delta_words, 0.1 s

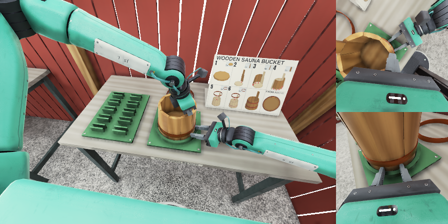R 134 541 364, -73 49 47, 55 1 84, 44. L 87 399 361, 35 93 10, 26 0 -97, 0. Base. Camera 1390, 0 74 67, 100 0 0

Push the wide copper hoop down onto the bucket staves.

R left 3 up 3 away 3 tipleft 1 close 1 L left 1 down 14 away 2 tipaway 0 B500500500
